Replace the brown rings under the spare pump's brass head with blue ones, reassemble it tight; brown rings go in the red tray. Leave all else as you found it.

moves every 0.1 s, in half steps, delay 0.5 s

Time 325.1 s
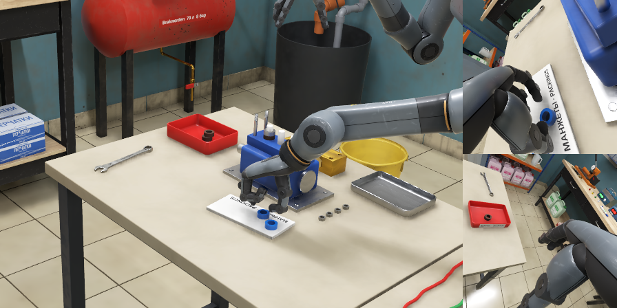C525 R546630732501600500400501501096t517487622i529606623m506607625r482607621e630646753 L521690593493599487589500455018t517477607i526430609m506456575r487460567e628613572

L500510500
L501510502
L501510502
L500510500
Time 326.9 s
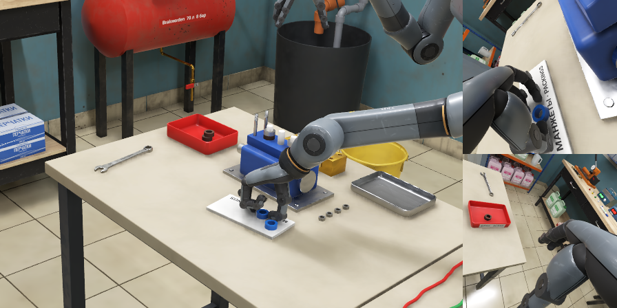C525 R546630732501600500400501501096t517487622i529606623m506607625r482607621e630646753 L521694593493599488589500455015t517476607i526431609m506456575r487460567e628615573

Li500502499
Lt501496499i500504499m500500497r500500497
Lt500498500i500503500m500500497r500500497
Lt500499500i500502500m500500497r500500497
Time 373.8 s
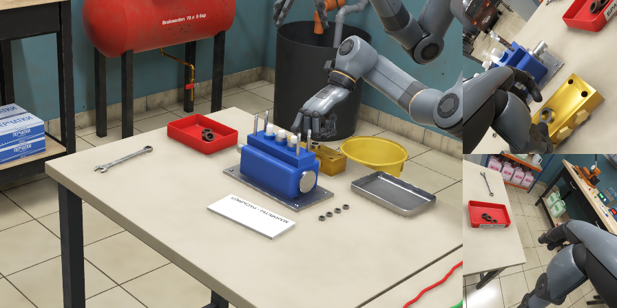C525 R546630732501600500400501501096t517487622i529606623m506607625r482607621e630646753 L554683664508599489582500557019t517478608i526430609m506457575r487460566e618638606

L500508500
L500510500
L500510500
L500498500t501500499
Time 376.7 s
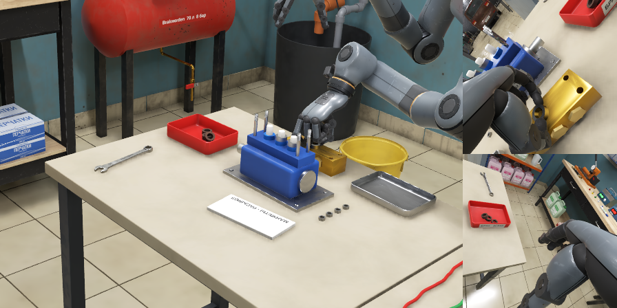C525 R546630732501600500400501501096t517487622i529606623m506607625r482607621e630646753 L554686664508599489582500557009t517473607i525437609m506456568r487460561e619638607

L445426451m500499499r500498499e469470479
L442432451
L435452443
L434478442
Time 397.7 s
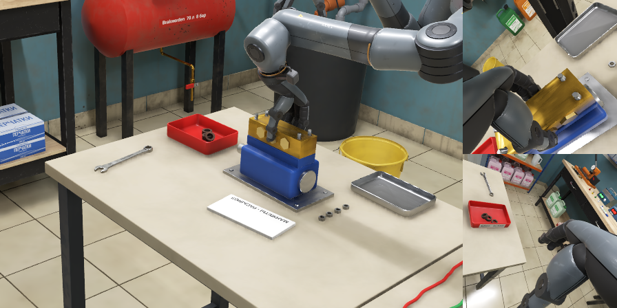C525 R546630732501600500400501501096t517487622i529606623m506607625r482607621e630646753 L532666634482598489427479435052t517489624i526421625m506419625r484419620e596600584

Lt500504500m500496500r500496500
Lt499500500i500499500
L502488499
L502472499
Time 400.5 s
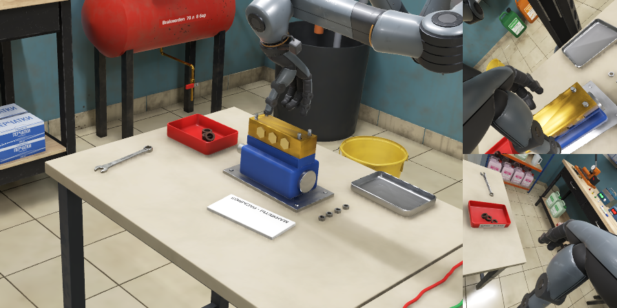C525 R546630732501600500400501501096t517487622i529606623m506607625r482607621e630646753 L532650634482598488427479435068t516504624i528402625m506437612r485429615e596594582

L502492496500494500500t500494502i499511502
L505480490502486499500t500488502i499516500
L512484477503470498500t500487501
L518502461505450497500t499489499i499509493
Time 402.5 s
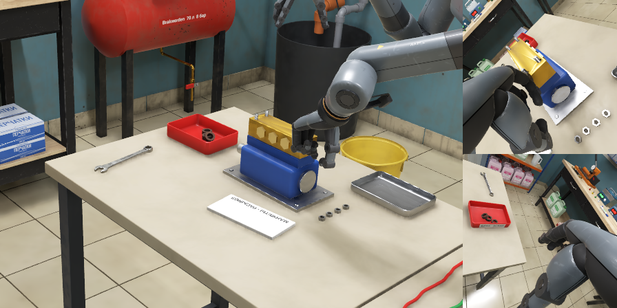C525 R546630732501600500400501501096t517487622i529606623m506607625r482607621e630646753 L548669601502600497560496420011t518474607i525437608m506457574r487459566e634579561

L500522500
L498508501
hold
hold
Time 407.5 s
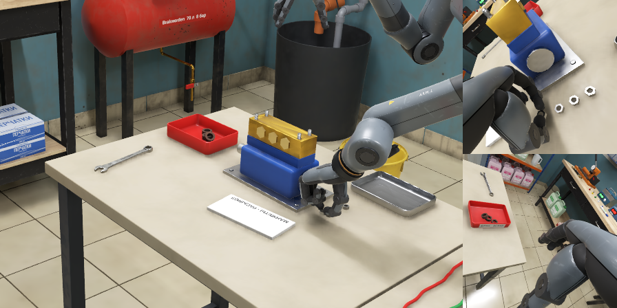C525 R546630732501600500400501501096t517487622i529606623m506607625r482607621e630646753 L552692596500600500574500433001t517467608i525444609m506455564r487458557e637589561

L479396524500484500500
L472392535500478500500
L466398544500472500500
L455412557500464500500
L444430569500456500500
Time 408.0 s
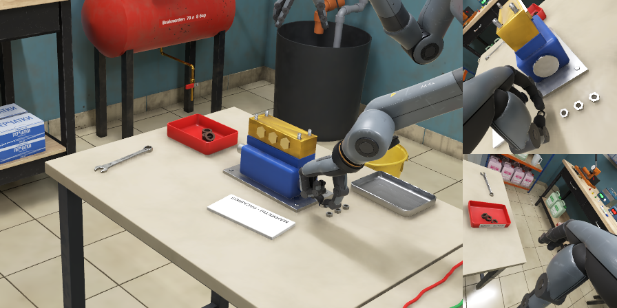C525 R546630732501600500400501501096t517487622i529606623m506607625r482607621e630646753 L552687597500600500575500434001t517467608i525444609m506455564r486458557e637585561

L431460579500448500500
L424486588500444500500
L420500592500442500500
L423502593501442502500
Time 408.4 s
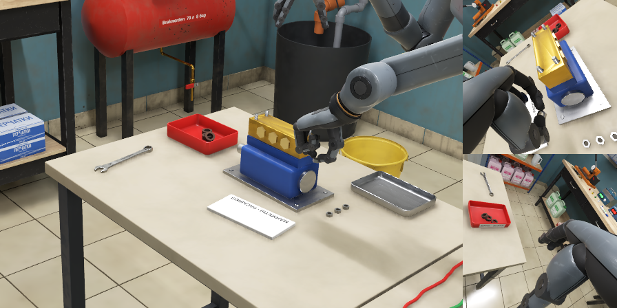C525 R546630732501600500400501501096t517487622i529606623m506607625r482607621e630646753 L546663604500600499584500446001t517467608i525444609m506455564r486458557e638572560

L436502583499450503500
L451504567498462501500
L473510540500476500500
L490516518500490500500
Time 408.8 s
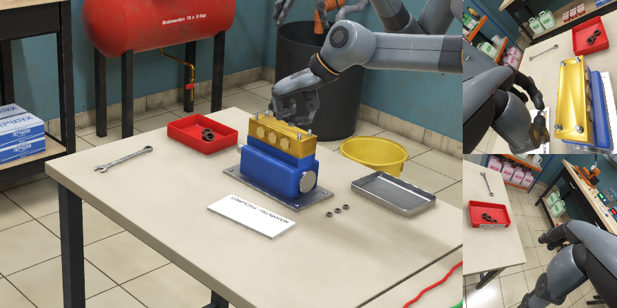C525 R547630732500600500400500501096t517487622i529606623m506607625r482607621e630646753 L532653621501600500598499480001t517467608i525444609m506455564r486458557e629593564

L498512504
L500506500500500500500
hold
hold
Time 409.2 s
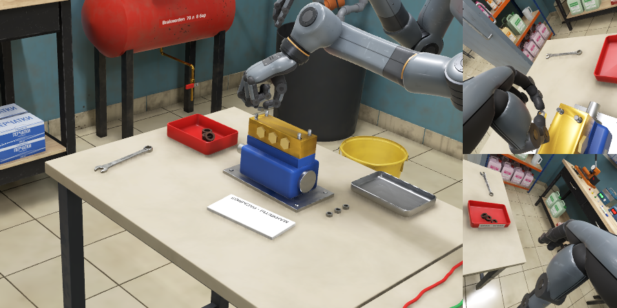C525 R546630732501600500400501501096t517487622i529606623m506607625r482607621e630646753 L518653638500600500598500517001t517467608i525444609m506455564r486458557e609612580

L501502502506500499500
L502504503513500494500
L504506502516500492500
L502506503516500495500
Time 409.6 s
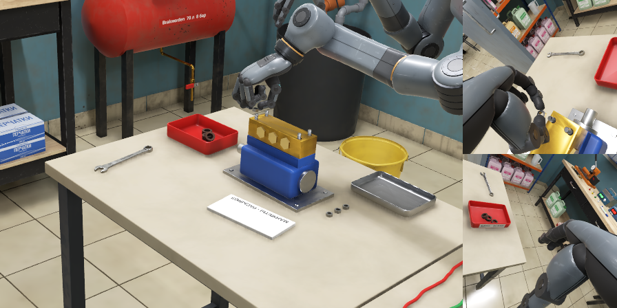C525 R546630732501600500400501501096t517487622i529606623m506607625r482607621e630646753 L516655641500600500598500522001t517467608i525444609m506455564r486458557e607614584

L502506503510500497500e504496495
L501504502
hold
hold
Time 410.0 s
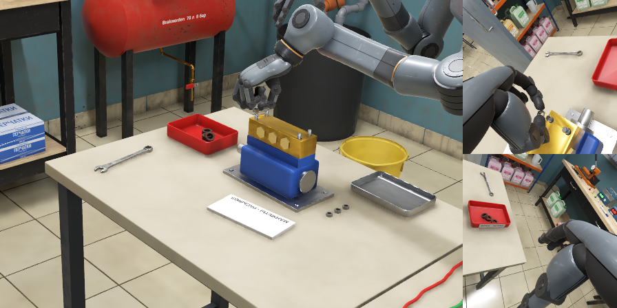C525 R546630732501600500400501501096t517487622i529606623m506607625r482607621e630646753 L517656641502600505597497522001t517467608i525444609m506455564r486458557e608614583

hold
L500500500
L500502500
L500504500
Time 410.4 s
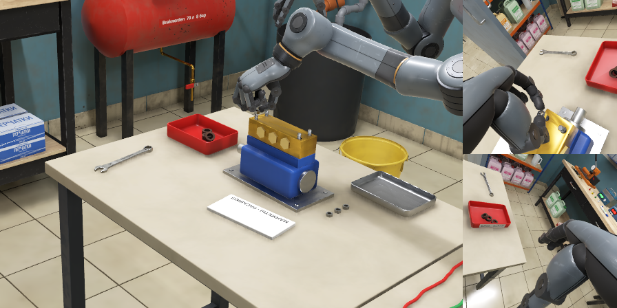C525 R546630732501600500400501501096t517487622i529606623m506607625r482607621e630646753 L517657642505599512597492522001t517467608i525444609m506455564r486458557e609614583

L500504500
L500504500
L500506500
hold
L501504502
L501504502
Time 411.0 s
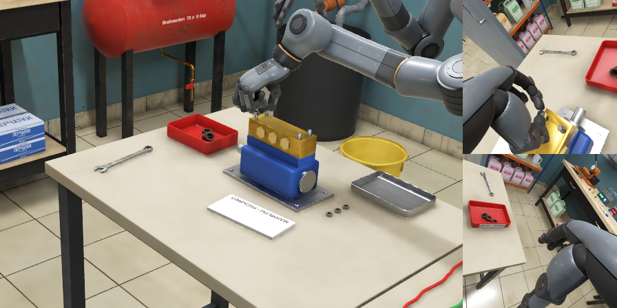C525 R546630732501600500400501501096t517487622i529606623m506607625r482607621e630646753 L517658642505599512597492522001t517467608i525444609m506455564r486458557e609614583

L500506500t502494497
L500504500
L500500500
hold
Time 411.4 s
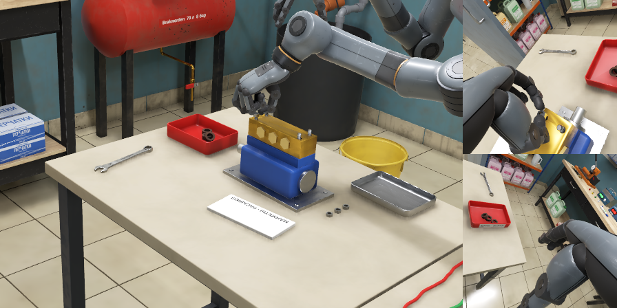C525 R546630732501600500400501501096t517487622i529606623m506607625r482607621e630646753 L517659642505599512597492522001t517467608i525444609m506455564r486458557e609614583

hold
hold
hold
hold
L498500501500534500500
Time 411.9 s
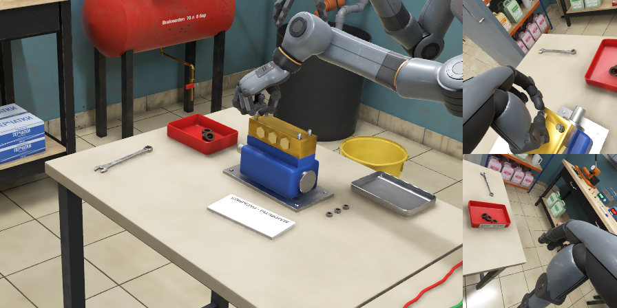C525 R547630732500600500400500501096t517487622i529606623m506607625r482607621e630646753 L517659642505599512597492522001t517467608i525444609m506455564r486458557e609615583

L498500501502570499500
L498500501502584499500
L497500502501586502500
L498500504501586502500
L499500503500584500500
L499500503502584499500
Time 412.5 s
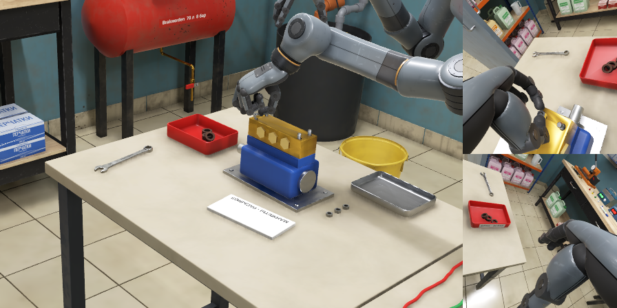C525 R546630732501600500400501501096t517487622i529606623m506607625r482607621e630646753 L517659642506599511599492512001t517468608i525444609m506455564r486458557e609613582

L499500503502584499500
L499500503502586499500
L499500503500586500500
L499500503501586502500
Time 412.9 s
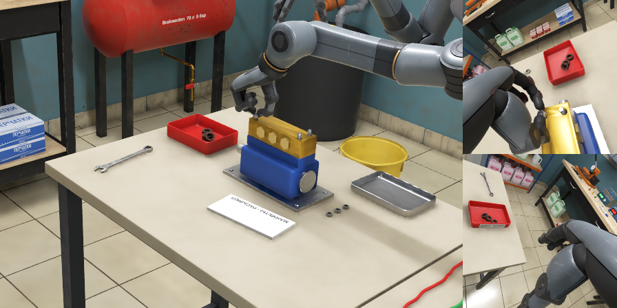C525 R547630732500600500400500501096t517487622i529606623m506607625r482607621e630646753 L517659643512599504583492445001t517467608i525444609m506455564r486458557e607605578

L501500502500580500500t501496498i500504499
L500500500500550500500t500499499i500501499
Lt500501500i500499500
Li500498500
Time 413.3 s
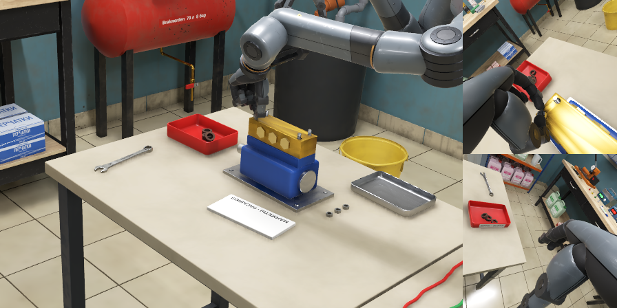C525 R547630732500600500400500501096t517487622i529606623m506607625r482607621e630646753 L517659643513599498541492409001t517467608i525444609m506455564r486458557e598602583

L501500497499500498500t499503500i500498500
L500500500t500503500i500497500
Lt500505500i501493500m500500502r500501502
Lt500503500m500501506r500501505
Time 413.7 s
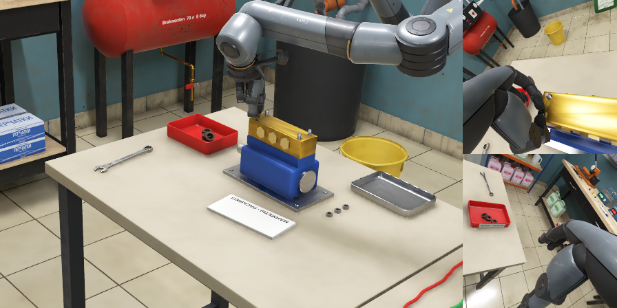C525 R546630732501600500400501501096t517487622i529606623m506607625r482607621e630646753 L517659643509599492489493401001t518468607i525444609m506455564r486458557e588601593

Lt500501500m500500506r500501505
Li500499500m500500506r500501506
L502500499501500502500m500500506r500501505
L501502497509500511500r500501504
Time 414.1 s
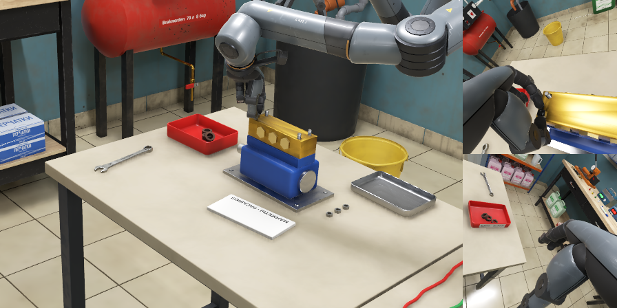C525 R546630732501600500400501501096t517487622i529606623m506607625r482607621e630646753 L517659643510599491489492401005t517470607i525442609m506455564r486458557e588601594

L500506496519500519500
L501504497514498515500m500500501r500500501
Lr500500501
hold
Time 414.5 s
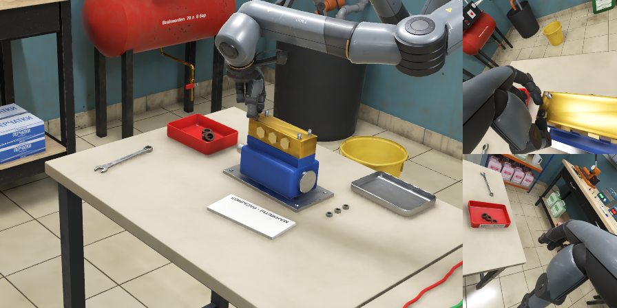C525 R546630732501600500400501501096t517487622i529606623m506607625r482607621e630646753 L517659643510599491489492401010t518472607i526435609m506456571r487459563e588601594

hold
hold
hold
L502500499500458500500
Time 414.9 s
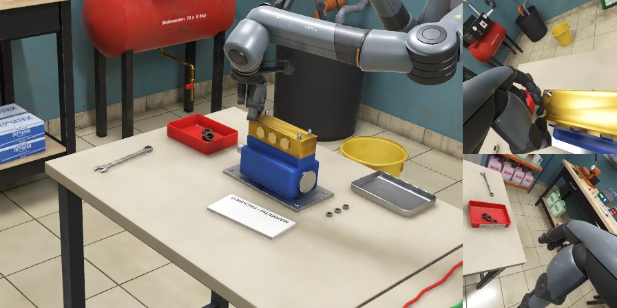C525 R547630732501600500400501501096t517487622i529606623m506607625r482607621e630646753 L516660643500600500490500400009t518472607i526436609m506456574r487460566e592603590

L502500499500416500500
L502500496500402500500e563496441
L502498496500404500500e559506458
L502500499501404502500e557532478
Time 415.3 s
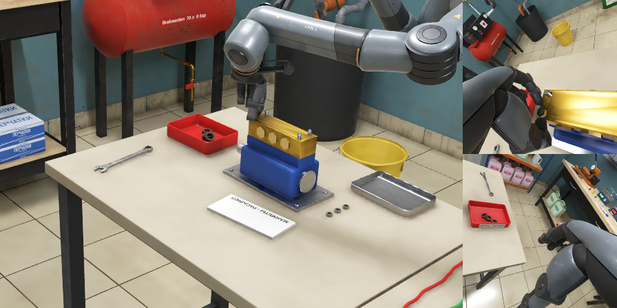C525 R546630732501600500400501501096t517487622i529606623m506607625r482607621e630646753 L516660643500600500490500400009t518472607i526436609m506456574r487460567e593603590

L500500500501402502500t500499500i500502500
L502500499501402502500t500495500i500505500
L502498499499398503500
L502498499498398501500i500505500
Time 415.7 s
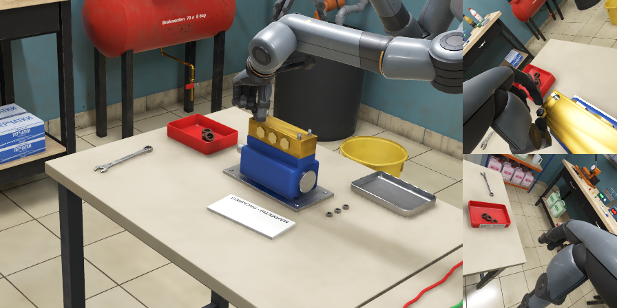C525 R547630732501600500400501501096t517487622i529606623m506607625r482607621e630645753 L516660642501600499546499411009t518472607i526436609m506456574r487460567e602603581

L502498499498400501500t500503500i500505500
L502498499498430501500i500505500
L500500500t501497498i500504497r500500499
L500502500498526501500t501488495i499510493m500500497r500500497
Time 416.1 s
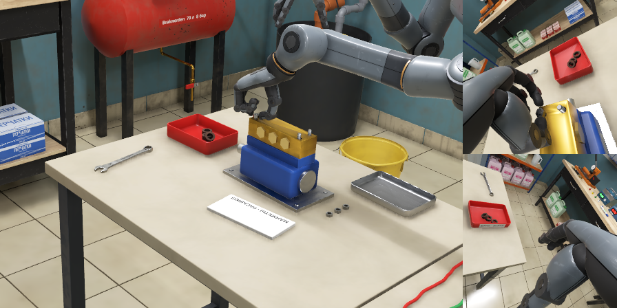C525 R546630732501600500400501501096t517487622i529606623m506607625r482607621e630645753 L517661642501600501593499463006t518469607i525439609m506456575r487460567e612611579

L500502500500574500500t502482492i499515489
L499500498500596500500t502483492m500500497r500500497
L499500498500602500500t504482491i499517489m500500497r500500497
L497500499501600502500m500500497r500500497
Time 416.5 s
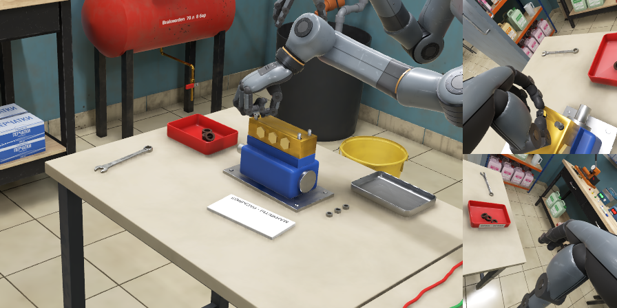C525 R546630732501600500400501501096t517487622i529606623m506607625r482607621e630645753 L517660642500600501598500521005t518471607i525443610m506456575r487460567e611622588

L496502498503598501500m500500497r500500497
L496502498502596499500m500500497r500500497
L495502499500596500500t505483492i499516489m500500497
L496500500501598502500t502492496i499508495m500500499r500500499
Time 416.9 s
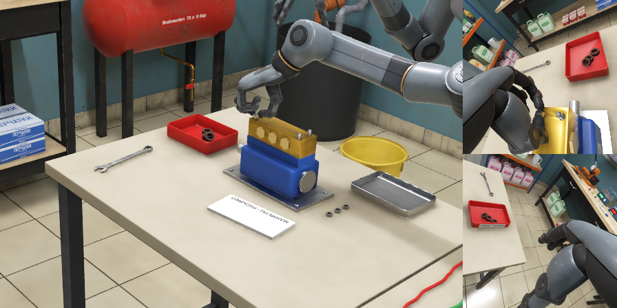C525 R547630732500600500400500501096t517487622i529606623m506607625r482607621e630645753 L517660643501600500595499468001t516467607i525444608m506456571r487460563e612616582

L496500500503600501500t499500500i500501500m500500502r500500502
L496500500502576499500t499501500i500499500
L496500500500538500500t499502500i500498500
L497502499500484500500t500503500i500498499
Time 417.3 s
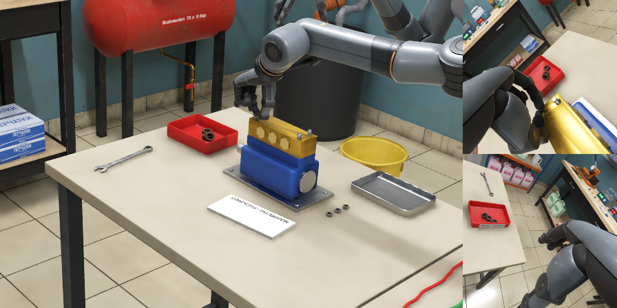C525 R547630732500600500400500501096t517487622i529606623m506607625r482607621e630645753 L517660643501600500550499413001t516467607i525444609m506456567r487460559e606604578

L500502496500434500500t500504500i500497500
L503500493500408500500t501504500i501494500m500500503r500500502
L502498496500402500500t501502500m500500504r500500504
L503498501500404500500t501500501m500500504r500500504e557524470
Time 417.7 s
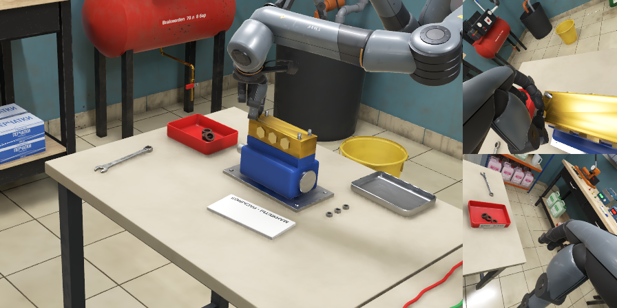C525 R546630732500600500400500501096t517487622i529606623m506607625r482607621e630645753 L517660643500600500492500400002t516468607i525443609m506456569r487460561e594603588

L501500502500404500500t501499501i500499500m500500503r500500503e553548491
L501500502501402502500t501496501i500505500m500500502r500500502
L502498499499400503500t501495500
L503498498498398501500m500500501r500500501
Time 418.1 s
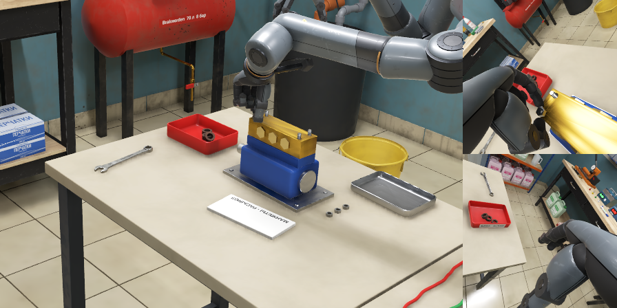C525 R546630732501600500400501501096t517487622i529606623m506607625r482607621e630645753 L516661642501600500531499405007t516471607i525439609m506456569r487460561e601603582

L502498499498398501500i499505500
L500498500498416501500t500501500i500505500
L500500500498454501500t501497498i500505497m500500499r500500499
L500500500498504501500t502489494i499510493m500500497r500500497
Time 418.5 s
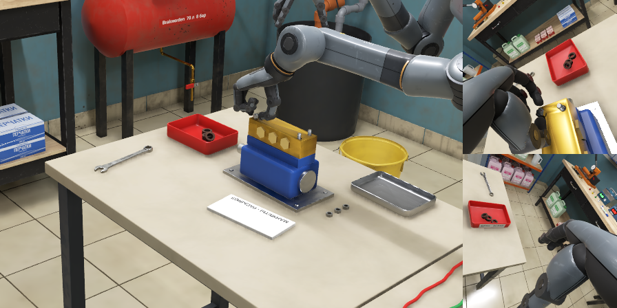C525 R546630732501600500400501501096t517487622i529606623m506607625r482607621e630645753 L517661642501600501590499457006t517470608i525438609m506456574r487460566e611611579

L500502500500558500500t503482490i499515489
L498502501500592500500t503483491m500500497r500500497
L498502501500600500500t504481491i499517489m500500497r500500497
L497502499500600500500m500500497r500500497
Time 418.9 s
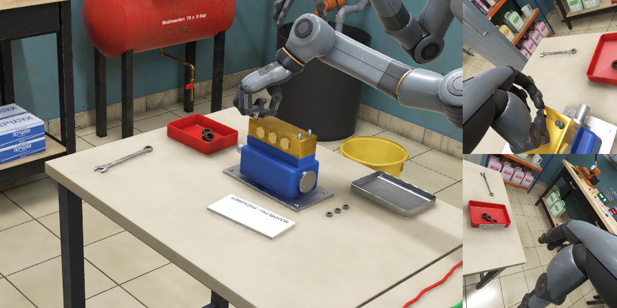C525 R546630732501600500400501501096t517487622i529606623m506607625r482607621e630645753 L517660642500600501598500520002t517469608i525443610m506456575r487460567e612622588

L497502499500598500500m500500497r500500497
L497502499500598500500m500500497r500500497
L497502499502598499500
L497502502502602499500t504489495i499511494
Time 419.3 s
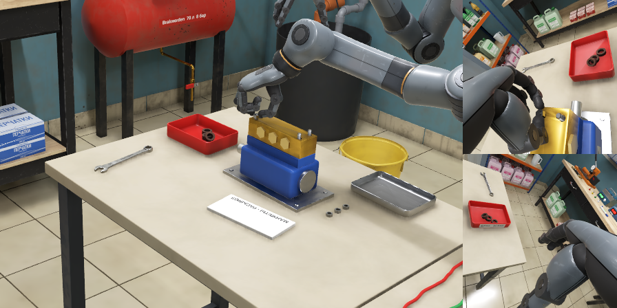C525 R547630732500600500400500501096t517487622i529606623m506607625r482607621e630645753 L517660642500600500597500475001t515467607i525443609m506456571r487460563e613618583

L497502502502602499500t501498499i500502499m500500501r500500501
L497500502503586501500t500501500i500499500m500500502r500500502
L497500502502550499500t499502500i500498500
Lt499503500i500498500
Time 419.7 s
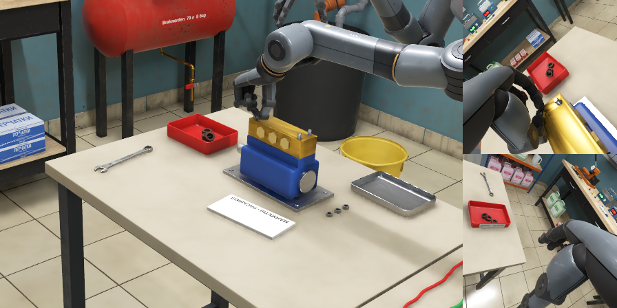C525 R547630732500600500400500501096t517487622i529606623m506607625r482607621e630645753 L517660643500600499555499417000t515466607i525443609m506456568r487460559e607606578

L503502501500504500500t499503500i500497500
Lt501504500i501495500m500500502r500500502
L502498499t502502500m500500504r500500504
Lm500500504r500500504
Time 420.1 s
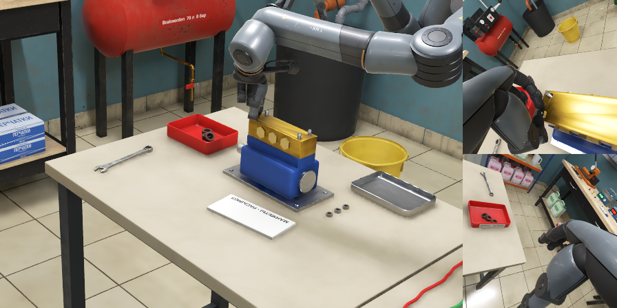C525 R546630732500600500400500501096t517487622i529606623m506607625r482607621e630645753 L516660643500600500493500400001t515467607i525443609m506456568r487460560e595603588

Lt502500501m500500504r500500504
L498500501500496500500
L500500500500466500500
L501502497499426498500
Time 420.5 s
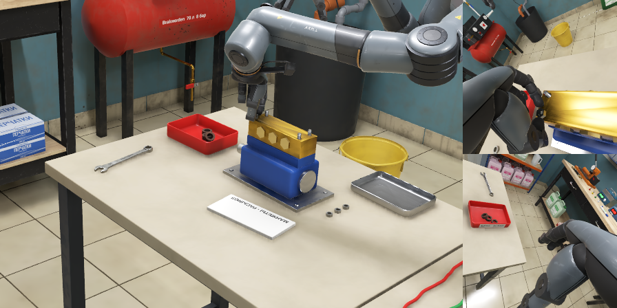C525 R547630732500600500400501501096t517487622i529606623m506607625r482607621e630645753 L517660643500600500489500401007t515471607i525438609m506456570r487460562e593603590

L503502493499406498500
L503500493498402501500
L502500499499402503500e561530473
L501500502501404502500i500501500e553552496
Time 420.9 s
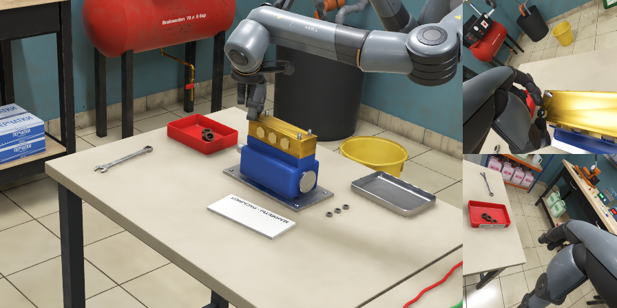C525 R546630732501600500400501501096t517487622i529606623m506607625r482607621e630645753 L516660643500600500494500400008t517471608i525437609m506456574r487460566e593603590

L500500500501402502500t500495500i499505500
L501498497499400503500
L503500498498398501500i499505500
L503500498498398501500t500502500i499505500
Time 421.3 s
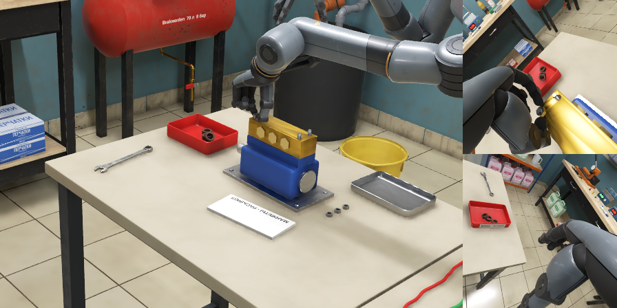C525 R547630732501600500400501501096t517487622i529606623m506607625r482607621e630645753 L516660642501600499558499419008t517471608i525436609m506456575r487460566e604604579

L501500502498424501500i500501500
L501502502498464501500t502494497i500506496m500500499r500500499
L500502500497516499500t502492496m500500497r500500497
L499502498499566498500t501491497i499508496
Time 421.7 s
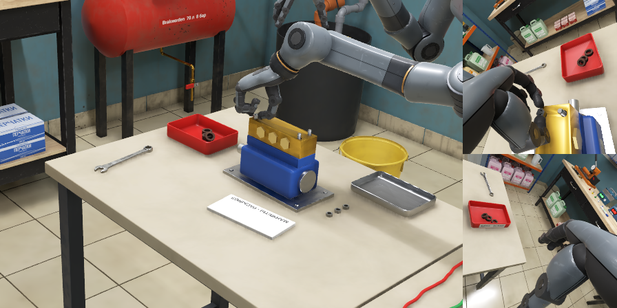C525 R546630732501600500400501501096t517487622i529606623m506607625r482607621e630645753 L517660642501600501598500478003t517468608i525441609m506456575r487460566e613615581

L499502498500594500500t501491497m500500497r500500497
L497502499500602500500i499509495m500500497r500500497
L497502499500602500500t501491496i499510495m500500497
L497502499502598499500t502490496i499510494m500500497r500499498
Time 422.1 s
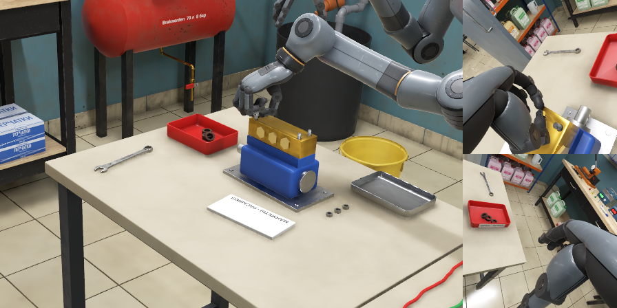C525 R546630732501600500400501501096t517487622i529606623m506607625r482607621e630645753 L517660642500600501598500520002t517468607i525443609m506456574r487460566e612624590

L497504499502598499500i499511494
L497502499503600501500t503489495r500499499
L496502500503600501500t502494498i500506497
L497502502502602499500t500501500i500501500m500500501r500501501
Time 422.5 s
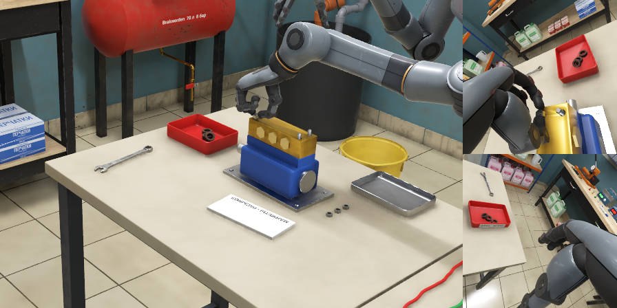C525 R547630732500600500400500501096t517487622i529606623m506607625r482607621e630645753 L517660643501600500589499454001t516467607i525443609m506456570r487460562e613615581

L497500502502582499500i500499500r500501501
L498502501502542499500t499502500i500498500
L499502498500490500500t499503500i500497500
L501500497498440501500t500504500i500497500
